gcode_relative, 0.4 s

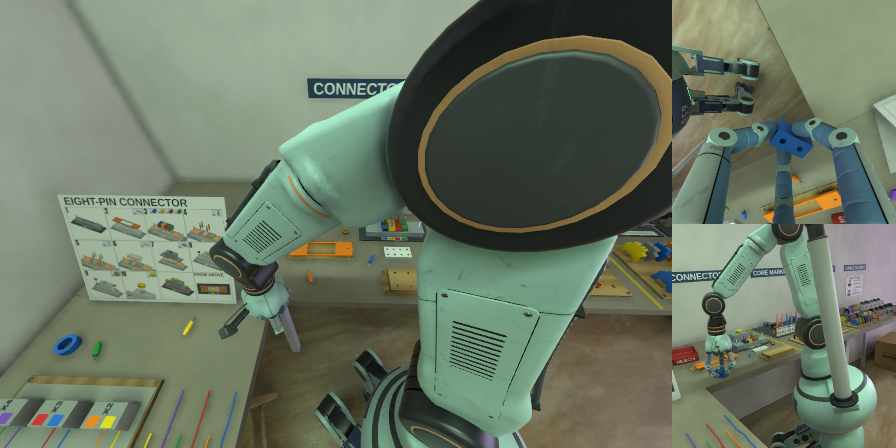R 298 101 79, 0 1 -100, 96 -27 -1, 22, tips 0 -18 146, 17 9 146, -17 9 146. Base. Head -45 45. Camera 39 153 609, 50 -50 -71, -70 -71 0

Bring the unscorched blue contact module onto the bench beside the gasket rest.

G91 G1 X-7.0 Y-94.8 Z-1.6 A-0.1 B-0.1 C-4.4 S6.9
